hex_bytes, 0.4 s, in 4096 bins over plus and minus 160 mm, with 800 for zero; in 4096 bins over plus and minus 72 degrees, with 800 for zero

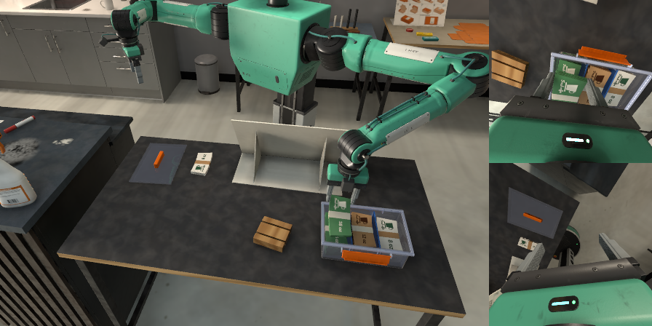R -447 570 1257, -1 100 1, -45 -1 89, 110. L 280 752 723, -2 100 4, 99 3 -16, 63. Base. Camera 893, -2 64 77, 100 2 0

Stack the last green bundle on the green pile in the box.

8008008008008008000007F47EE98A8008008007BC800800800
